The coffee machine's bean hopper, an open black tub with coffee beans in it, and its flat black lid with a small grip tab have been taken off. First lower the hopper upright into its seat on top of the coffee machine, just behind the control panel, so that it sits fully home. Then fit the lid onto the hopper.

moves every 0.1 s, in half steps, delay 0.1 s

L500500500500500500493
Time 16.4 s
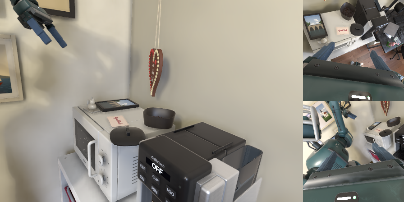C516 R448502267470516594592530524110e423552194 L424503405563578495506490401110e424450341

L513506498500496500500
L531516494501488499483
L556528491501480496500
L578536487501472496479
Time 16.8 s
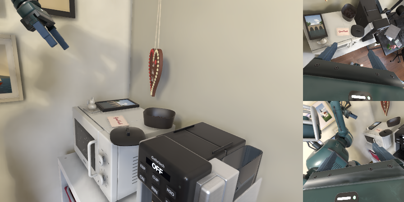C516 R447502267470516594592530524110e423552194 L431506404564577501513490401088e429454337

L590544485501466496500
L595546484501464496478
L593546485503464494500
L590546488503462494478e574624427
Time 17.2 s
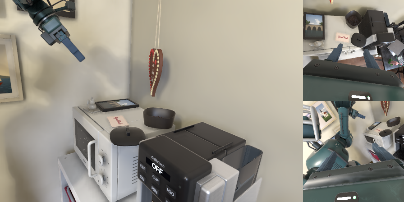C516 R448502267470516594592530524110e423552194 L450516401563575519538491408057e444470321

L588548494501462493500e582654443
L585550499501464493489e568668457
L578548506503464494500e544666467
L572546512503464494500e522654474
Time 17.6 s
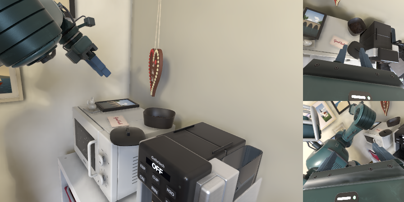C516 R448502267470516594592530524110e423552194 L468526401558572537562490422038e458504311

L567548518501464493500e510636487
L561550524500464494500e501626499
L555548532501464496500e499618513
L551548539503464494500e495608523
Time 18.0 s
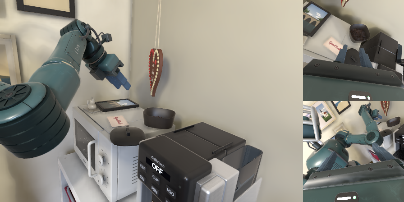C516 R448502267470516594592530524110e423552194 L481536406548570553580489441038e459532310

L547550543503464494500e493600535
L546548545501462493500e492590542
L540544542501466493500e492568537
L537540536501470496500e496540527
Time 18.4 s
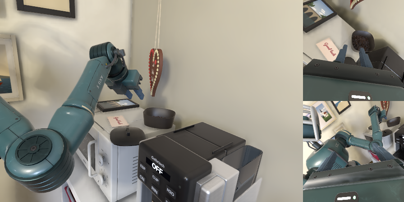C516 R448502268470516594592530524110e423552194 L491546415535567565592486464038e458551318

L527530527501476496500
L517520517500484497500
L510510510501492499500
L504506507501494499500
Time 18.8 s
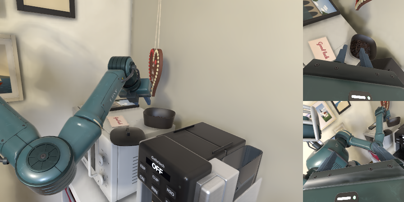C516 R448502267470516594592530524110e423552194 L495551420528566570596485476038e458553321

L503504503
hold
hold
L499502501
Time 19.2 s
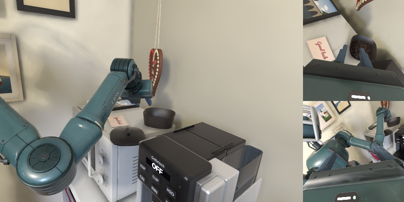C516 R448502267470516594592530524110e423552194 L496551420527566570596484478038e458554321

L496514513
L495528526500502500500
L500542531
L507548532
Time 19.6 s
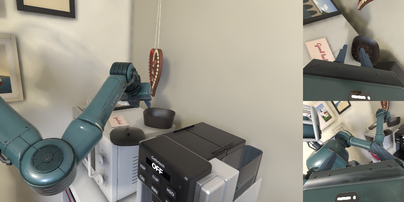C516 R448502267470516594592530524110e423552194 L495557424528566570596484477038e457556324

L509542525
L506532520
L506524514
L506518511
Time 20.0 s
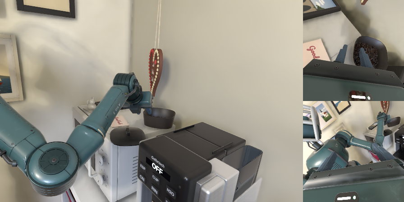C516 R448502267470516594592530524110e423552194 L497564429528566570596484477038e457560327

L501510507
L500504503
hold
hold
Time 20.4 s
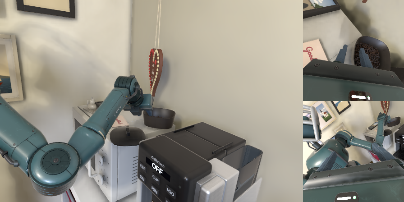C516 R448502267470516594592530524110e423552194 L497565430528566570596484477038e456560328

L500500500500500500462
hold
hold
hold
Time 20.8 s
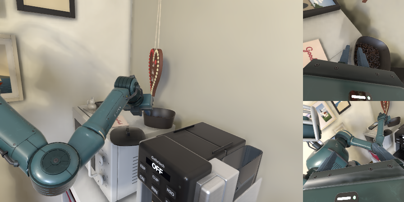C516 R448502267470516594592530524110e423552194 L497565430528566570596484477015e456560328

hold
hold
hold
hold
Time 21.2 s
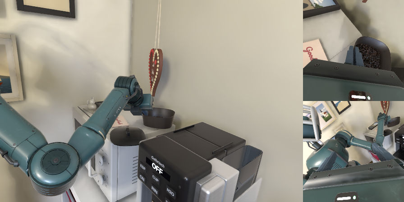C516 R448502267470516594592530524110e423552194 L497565430527566570596484477004e456560328

hold
hold
L500480500500502500500
L501456499500504500500
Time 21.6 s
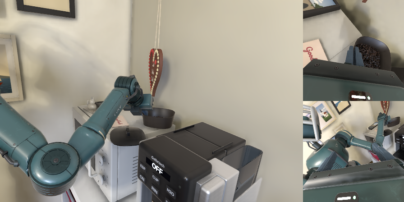C516 R448502268470516594592530524110e423552194 L497564430528566570596485476004e457560328

L503430500500512500500
L507414496500520500500
L521414479500528500500
L539428457500534500500
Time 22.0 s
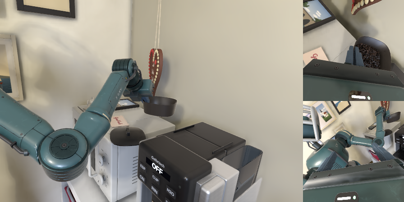C516 R448502268470516594592530524110e423552194 L499548428537566565592485464004e462551330

L556458434501536499500
L567484420501536499500
L574500413500534500500
L574506413500534500500
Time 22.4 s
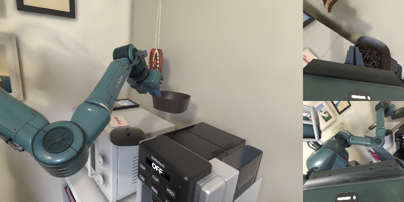C516 R448502267470516594592530524110e423552194 L513543413552566554579486441004e461547324

L566508419500532500500
L556508432500528500500
L539506452500518500500
L525504469500512500500
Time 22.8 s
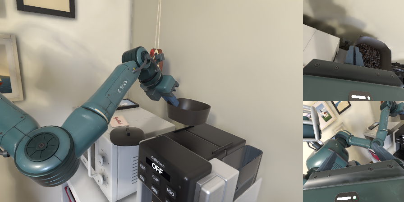C516 R448502267470516594592530524110e423552194 L525544398561566543566487426004e459547318

L513500484
L508500491499504499500
hold
hold
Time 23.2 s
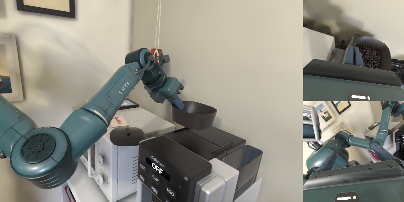C516 R448502267470516594592530524110e423552194 L527545396563566541564486424004e459547318

hold
hold
hold
L510504487
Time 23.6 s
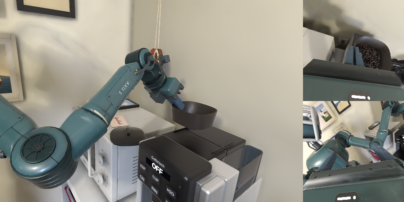C516 R448502267470516594592530524110e423552194 L527545396563566541564486424004e459547318

L521512476
L529520467
L529524470500502500500e490524501
L520530480e489536511
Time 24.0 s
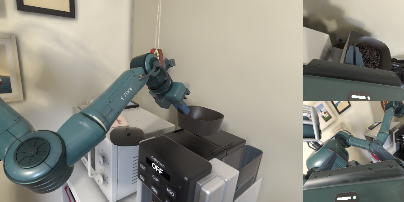C516 R448502267470516594592530524110e423552194 L533548390563566541563487424004e457550316

L508532491e489532509
L503526497
L500518497
L499516499
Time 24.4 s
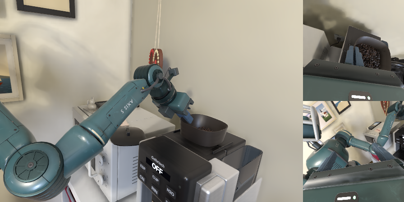C516 R448502267470516594592530524110e423552194 L534554389563566540563487424004e455555317

L499514501
hold
hold
hold
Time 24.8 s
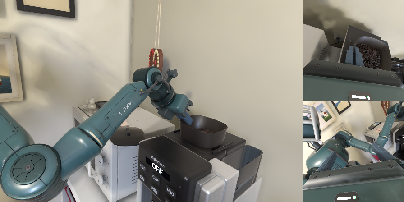C516 R447502267470516594592530524110e423552194 L534554389564565541563486424004e455555317

L500508500
L501504501500500503521
L501502501
hold
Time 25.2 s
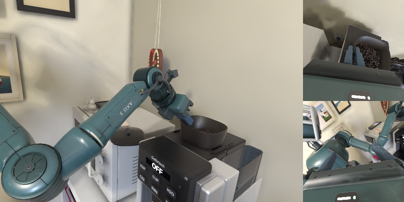C516 R448502267470516594592530524110e423552194 L534555389563566541563486424017e455555317

hold
hold
hold
L493480496500500500505
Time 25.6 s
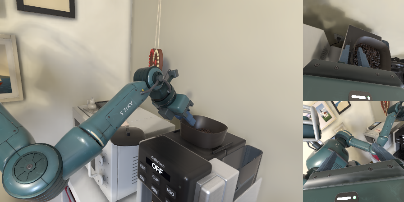C516 R448502267470516594592530524110e423552194 L534555389563566541563486424025e455555317

L483458492500500500514e504492499
L469440489500502500500e506494506
L455438492501508501517e506502514
L434454502504518504500e503508514
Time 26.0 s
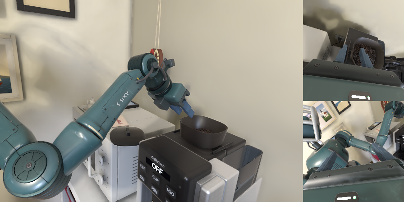C516 R448502267470516594592530524110e423552194 L528543387564566539561487422048e456554318

L412478512506526506518e499514513
L401498518506530506500e497516517
L400510519507532507500
L398522521507532507500e503510520
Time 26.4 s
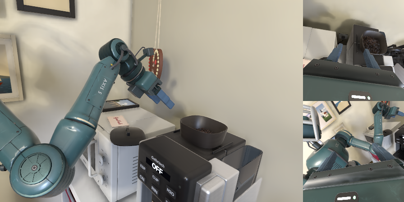C516 R448502267470516594592530524110e423552194 L508541390569567529544493410066e456557322

L401530521506530508500e509490506
L414532516504526507500e513474498
L428530513504522504500e514472500
L449524509504516504500e511482506
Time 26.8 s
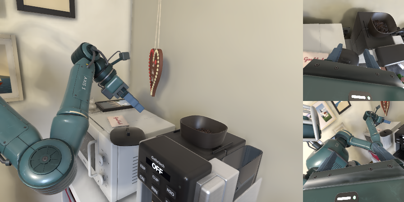C516 R447502267470516594592530524110e423552194 L489548393571568518526498403066e458554322

L469514506501510504500e510490507
L482510504500506503500e507490507
L489506503e504490501
Le501494499
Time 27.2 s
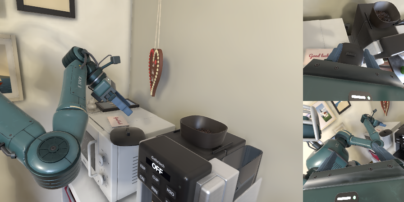C516 R448502267470516594592530524110e423552194 L484550394571569515521500402066e459551324

hold
hold
L499520499e496496484
L499538499e493490468
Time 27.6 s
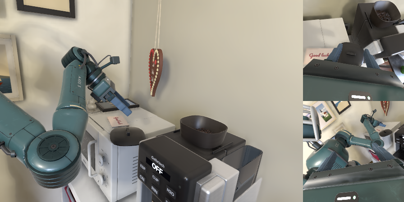C516 R448502268470516594592530524110e423552194 L484551394570569515521500402066e459551322

L503552497e490484459
L506556500e487496468
L506550500e487508479
L504538501
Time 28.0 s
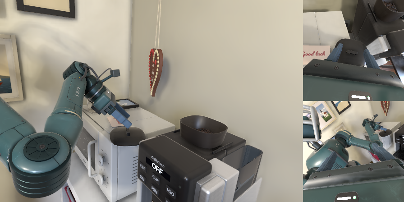C516 R448502267470516594592530524110e423552194 L485562394571569515521500402066e457550316

L504528501
L504520501
L501512501
L500504500
